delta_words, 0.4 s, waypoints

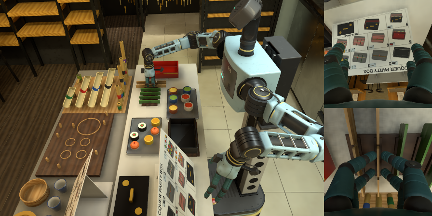R -126 1061 1390, 0 100 0, -3 0 -100, 6, tips 19 -10 131, 19 13 131, -19 13 131, -19 -13 131. L 139 778 485, -33 94 8, -24 0 -97, 112, tips 19 66 131, 19 -66 131, -19 -66 131, -19 66 131. Base. Camera 1898, -3 68 73, 100 5 0

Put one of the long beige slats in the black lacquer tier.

R down 4 tipaway 0 close 6t500503500i500497500m500496500r500508500 L right 0 B500500500
